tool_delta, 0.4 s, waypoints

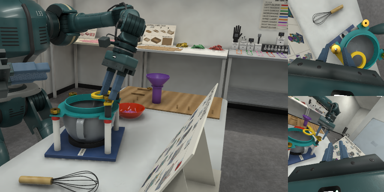R -216 132 579, 79 1 61, 44 -71 -55, 20. L -94 232 763, -31 92 -23, -60 0 80, 40. Base. Camera 439, 1 29 96, 100 -4 0

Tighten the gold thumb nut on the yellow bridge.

L500500503499469500500
